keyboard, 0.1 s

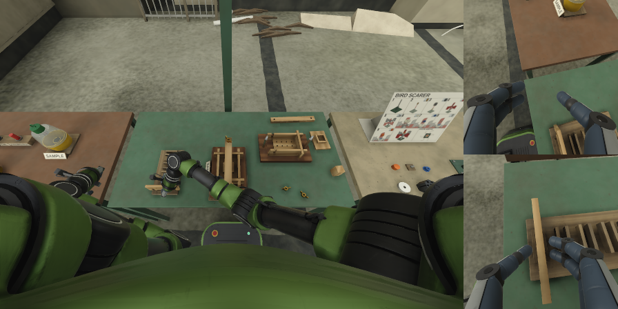R -341 800 245, -54 83 9, 4 -8 100, 26, tips 0 -22 146, 12 21 147, -12 21 147. L -556 633 205, -51 85 16, 31 0 95, 50, tips 0 34 145, 12 -33 146, -12 -33 147. Base. Head 0 62. Camera 875, 0 88 47, 100 0 0

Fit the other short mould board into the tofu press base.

R> x1
